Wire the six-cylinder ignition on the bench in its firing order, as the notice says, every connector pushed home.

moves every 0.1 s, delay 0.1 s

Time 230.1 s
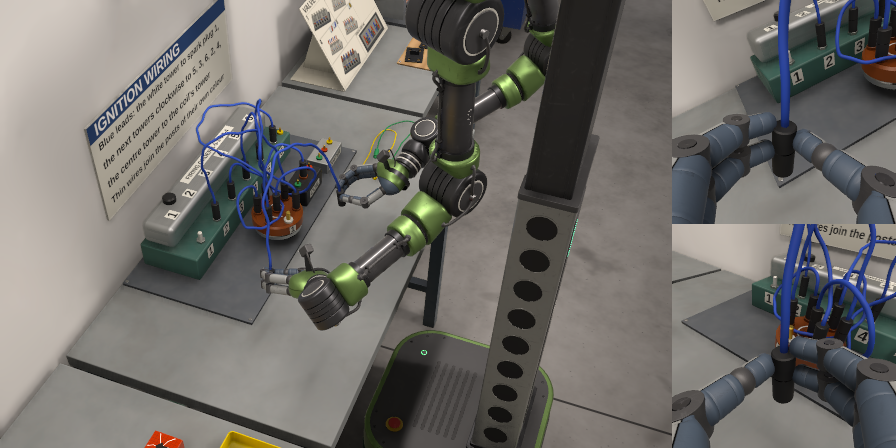C543 R506817615405527487482481596010t500485644i512513646m488513645e626758670 L470819553428535560569532564011t500514644i512486646m488487646e560764560

R479492495496508506500 L497496516519494501500
R488495497 L498497512515495501500
R496498499499502502500 L499498507510497500500
hold
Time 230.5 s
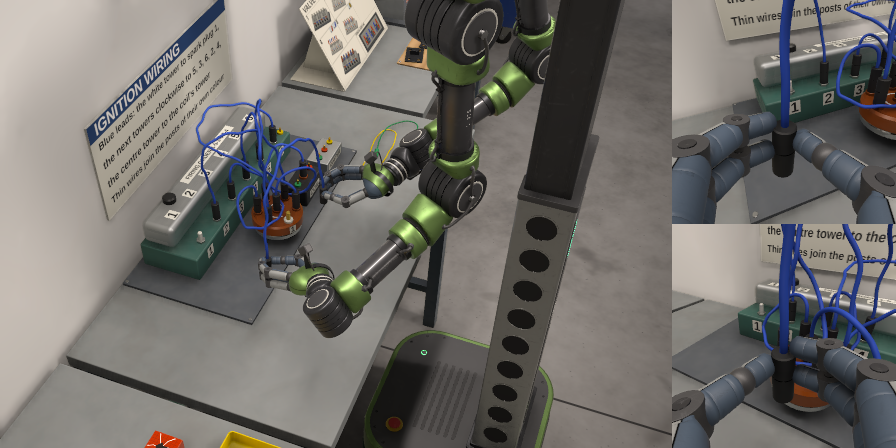C543 R497814614402518495493486599010t500485644i512513646m488513645e618760669 L468818559424521561564518575011t500514644i512486646m488487646e560764560

hold
L501499501
hold
hold
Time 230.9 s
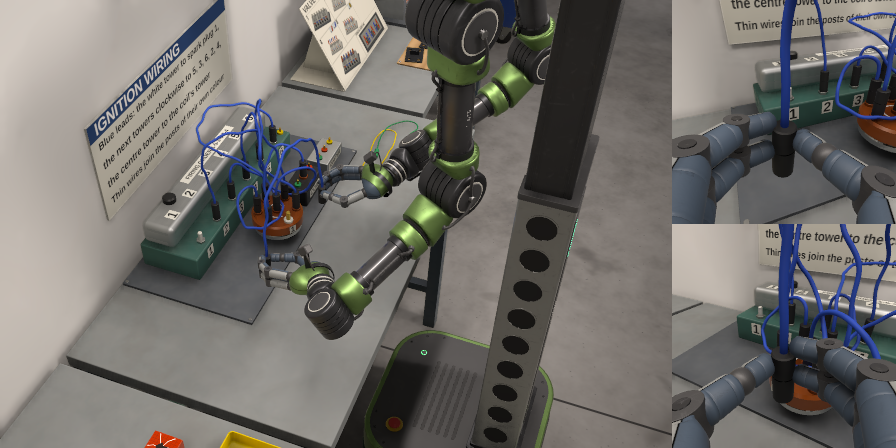C543 R497813614402517496493486599010t500485644i512513646m488513645e618760669 L468817560423518561563514576011t500514644i512486646m488487646e559764560

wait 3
R500499500t500515494 L501500501
hold
hold
R501499500
hold
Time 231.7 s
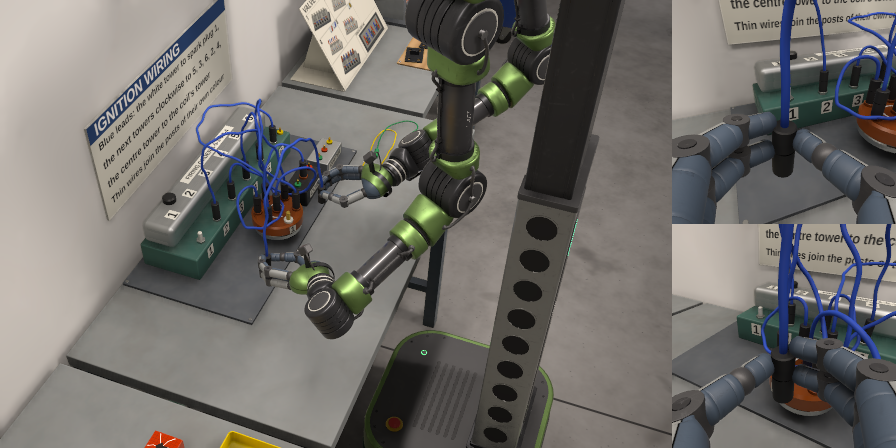C543 R497813614402517496493486599010t500485644i512512646m488512645e618760669 L468817560423518561563514576011t500514644i512486646m488487646e560764560

hold
L495498505
L488497512501500500500
L476495523502500499500
L466494532502500498500
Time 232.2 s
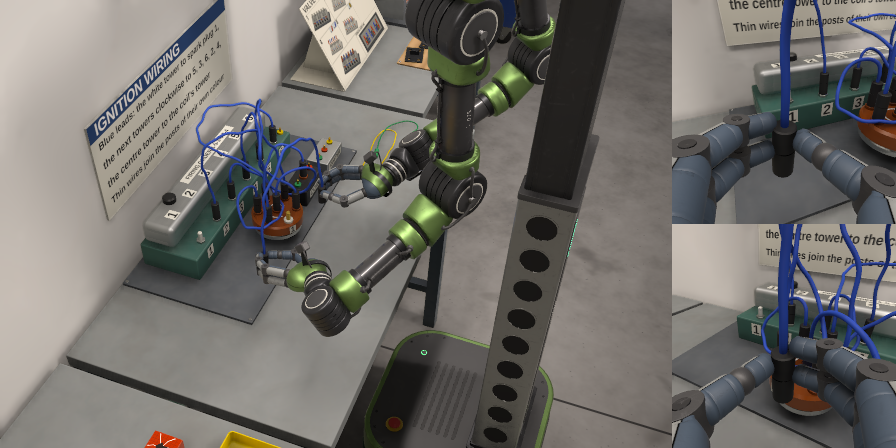C543 R497813614402517496493486599010t500485644i512512646m488512645e618760669 L466817562423518561563514576011t500514644i512486646m488487646e560764559

L458493539503500497500t500481491i500518492m500519491
L454492543504499496500t500478489i500521490m500522489
L456494541504499496500t500475487i500523489m500524488
L459497537503499497500t500474486i500524488m500525487
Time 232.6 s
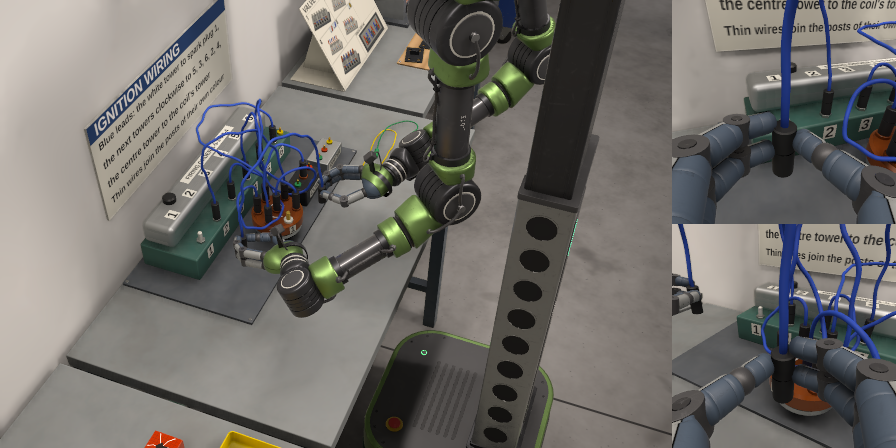C543 R497813614402517496493486599010t500485644i512512646m488512645e618760669 L452815574423519561563509577011t500514644i512486646m488487646e557765555

L463501533
L465503530
L466504528
L467505527
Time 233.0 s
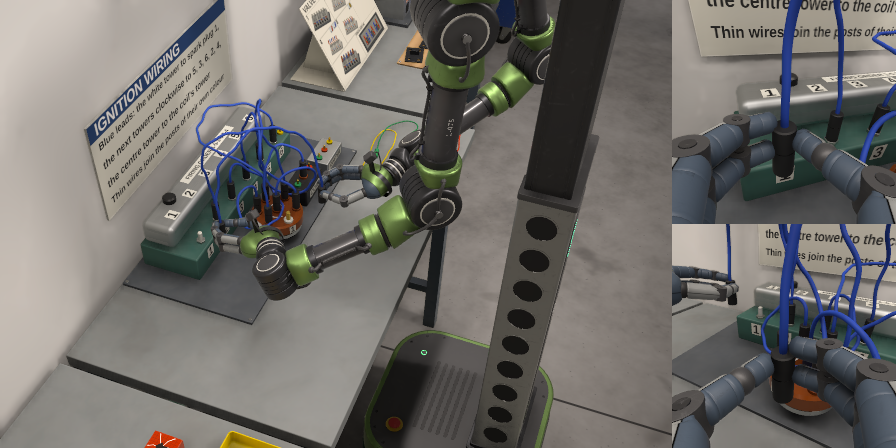C543 R497813614402517496493486599010t500485644i512512646m488512645e618760669 L440816585423519561563506577010t500514644i512486646m488487646e548765552

L468505527
L470505525
L477506520
L486507513
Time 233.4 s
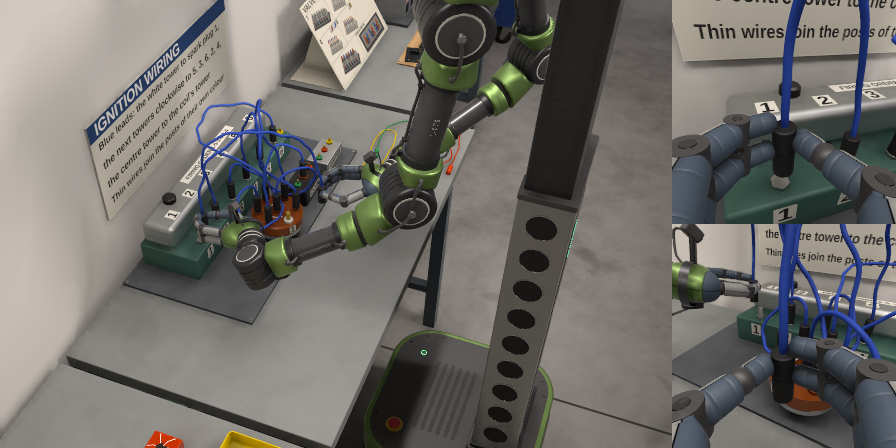C543 R497813614402517496493486599010t500485644i512512646m488512645e618760669 L429817594423519561563506577010t500514644i512486646m488487646e538764552

L494505506t500479490i500520491m500521490
Lt500483493i500517493m500518492
hold
hold
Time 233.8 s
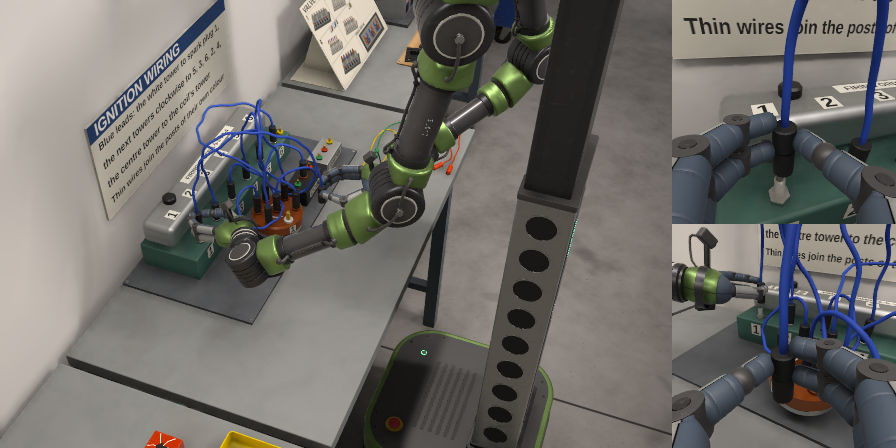C543 R497813614402517496493486599010t500485644i512512646m488512645e618760669 L427819596423519561563506577011t500515644i512486646m488487646e532763552

hold
hold
hold
hold
L501499500
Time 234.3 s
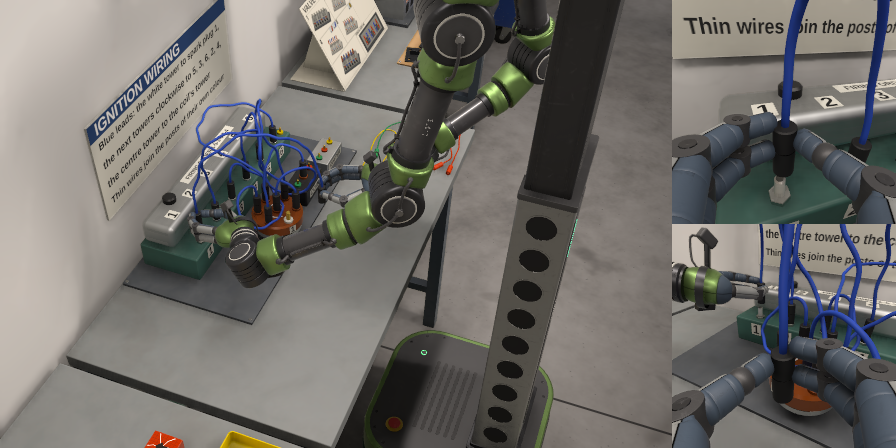C543 R497813614402517496493486599010t500485644i512512646m488512645e618760669 L427819596423519561563506577011t500515645i512486646m488487646e532763552

L501501500
L501505498
L500508498
L500509498
L500508499
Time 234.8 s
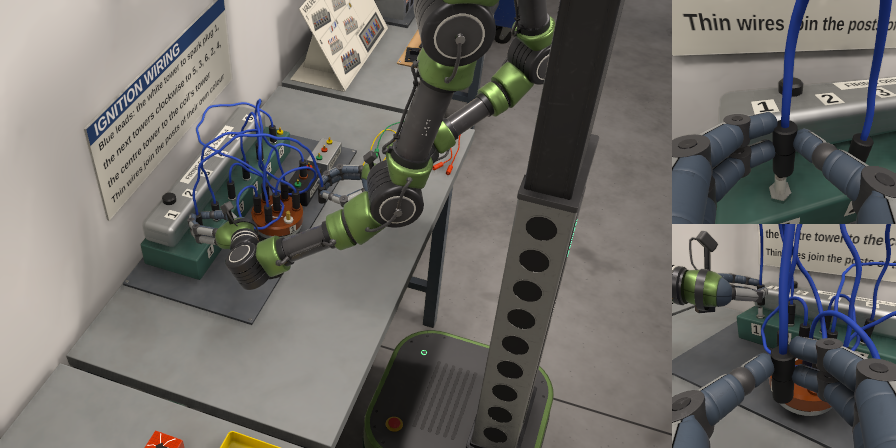C543 R497813614402517496493486599010t500485644i512512646m488512645e618760669 L427821596423519561563506577011t500515645i512486646m488487646e531763552

L501507499
Ri500484492 L502507499
L502507500
L501508500
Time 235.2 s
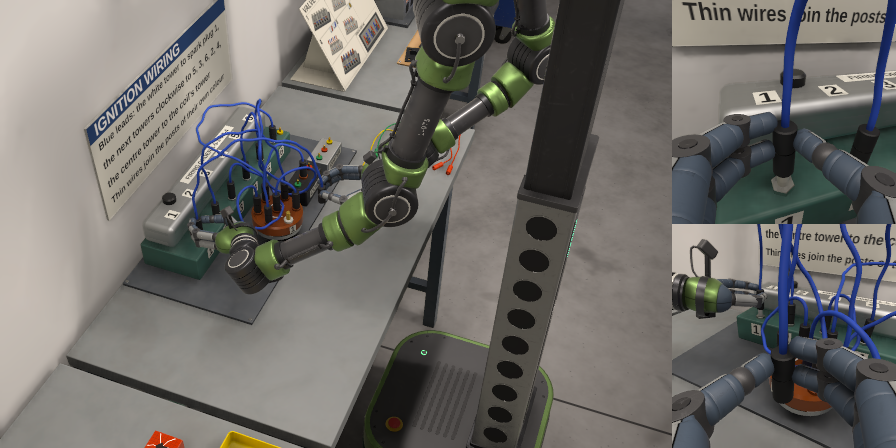C543 R497813614402517496493486599010t500485644i512512645m488512645e618760669 L426823595423519561563506577011t500515645i512486646m488487646e529762552

L501510500
L501512500
L501512500
L502512500t500479490i500519491m500520490
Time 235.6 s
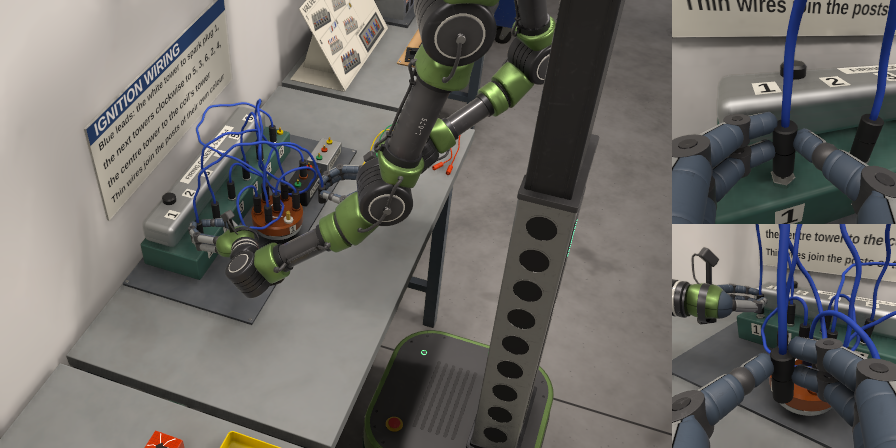C543 R497813614402517496493486599010t500485644i512512645m488512645e618760669 L427826595423519561563506577011t500515645i512486646m488487646e526761551

L501512500t500476488i500521489m500522489
L501511500t500474486i500524488m500524488
Lt500472484i500522489m500523489
L501509500
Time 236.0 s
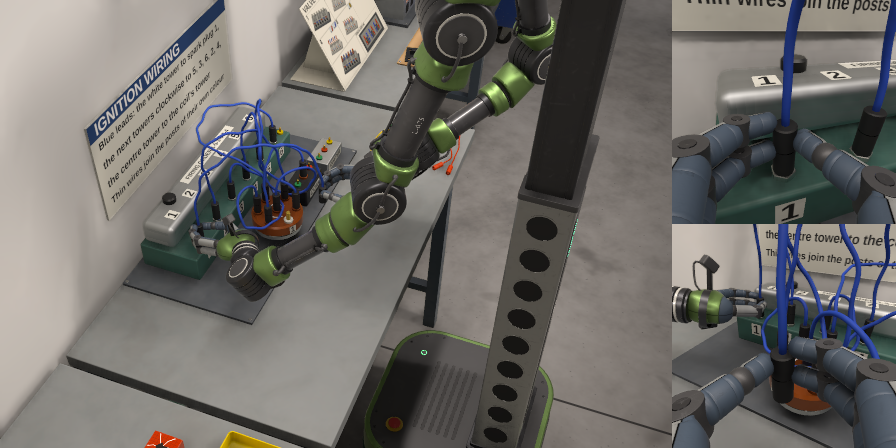C543 R497813614402517496493486599010t500485644i512512645m488512645e618760669 L427828595423517561563506577011t500515644i512486646m488488646e522760551

L501506500
L501502500
L501499500
L501497500
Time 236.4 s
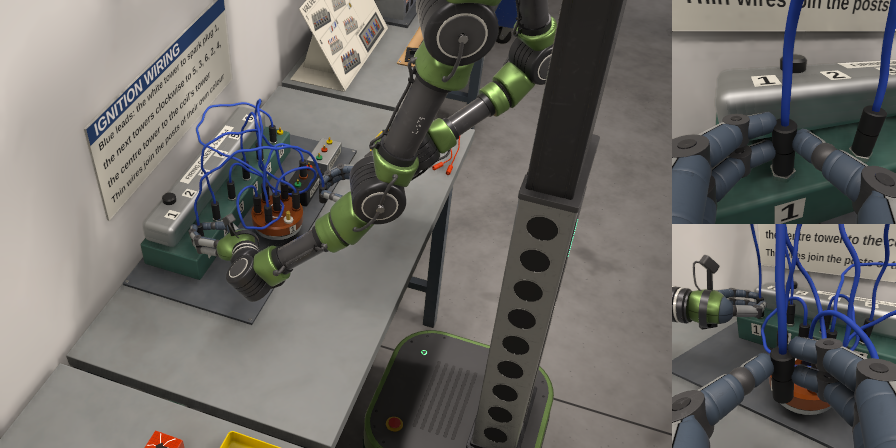C543 R497813614402517496493486599010t500485644i512512645m488512645e618760669 L427828595423518561563506577010t500514644i512486646m488488646e523760551

hold
hold
Lt500474486i500521491m500522490
Lt500480490i500516493m500517492
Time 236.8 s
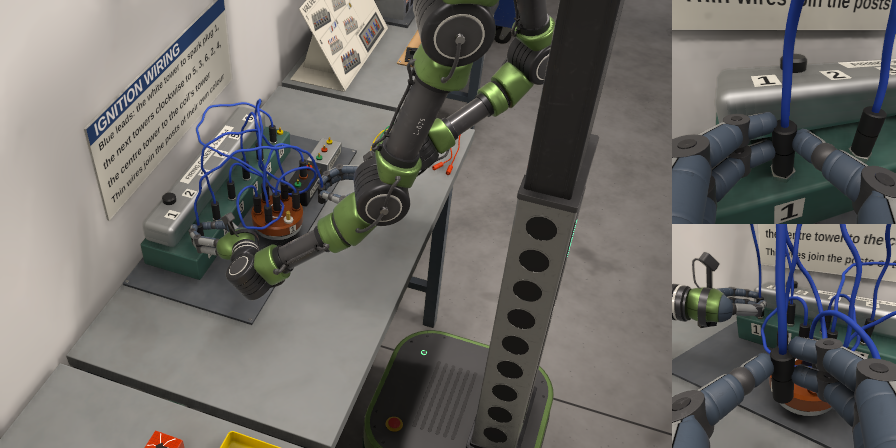C543 R497813614402517496493486599010t500485644i512512645m488512645e618760669 L427828595423519561563506577010t500514644i512486646m488487646e525761551

Lt500481491i500516494m500516493
Lt500479490i500517493m500518492
Lt500476488i500519492m500520491
Lt500486494i500511496m500511495
Lt500499500i500501500m500501500
L501498501t500501500i500499500m500499500
Lt500502500i500497500m500498500
Lt500503500i500497500m500497500
Lt500505500i500495500m500493500
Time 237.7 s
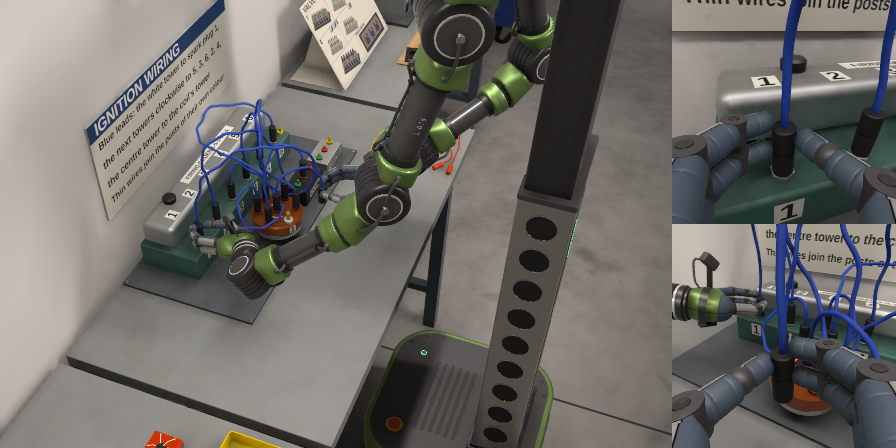C543 R497813614402517496493486599010t500485644i512512645m488512645e618760669 L427827595423519561563506577016t500517645i512483646m488485647e525761551

Lt500506500m500493500
L501500500t500504501m500495500
Li500498500m500498500
hold
hold
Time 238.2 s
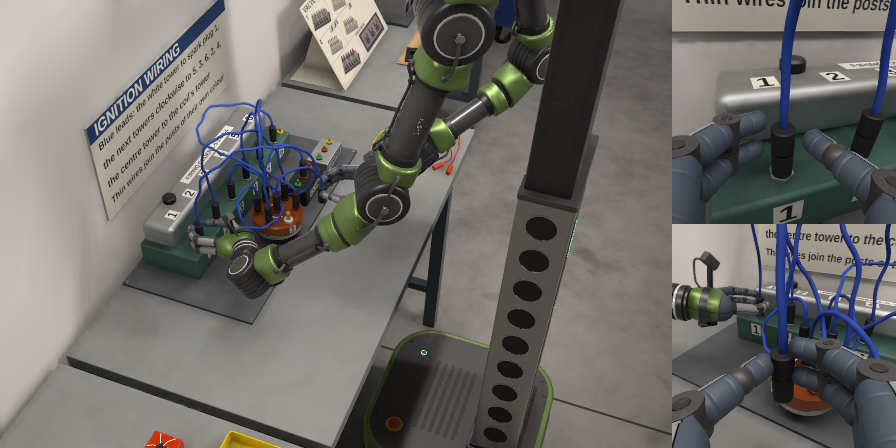C543 R497813614402517496493486599010t500485644i512512645m488512645e618760669 L427827596423519561563506577028t500523646i512479646m488478647e525761551

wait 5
L502497500
L504491498
R500500499500501499500 L507486496
R500500498501502498500 L508481495
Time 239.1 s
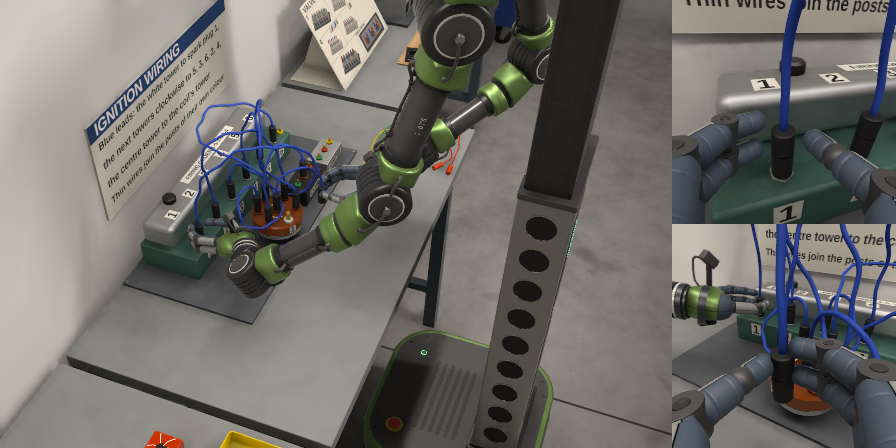C543 R497813614402517496493486599010t500485644i512512645m488512645e618760669 L427826595423519561563506577028t500523646i512478647m488478647e526761551

R499502496503504496500 L510481494
R499506495505506493500 L512484492
R497506493505509493500 L516486488
R494501491503514496500 L523487482
